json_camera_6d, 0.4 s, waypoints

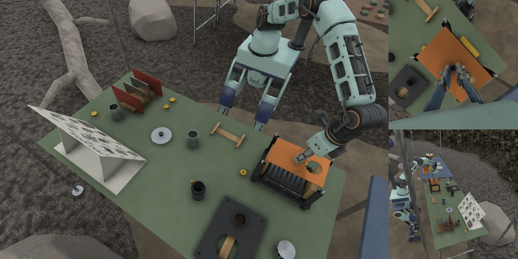R 386 101 765, -9 46 88, 88 -37 28, 15. Base. Camera 866, 0 -60 -80
{"arm": {"position": [0.386, 0.101, 0.765], "rotation": [-0.458, -0.805, 0.376, 0.885, -0.372, 0.281], "gripper": 0.015}, "base": [0.000, 0.000, 0.000]}

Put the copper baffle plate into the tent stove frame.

{"arm": {"position": [0.386, 0.112, 0.781], "rotation": [-0.458, -0.810, 0.365, 0.883, -0.369, 0.291], "gripper": 0.007}, "base": [0.000, 0.000, 0.000]}
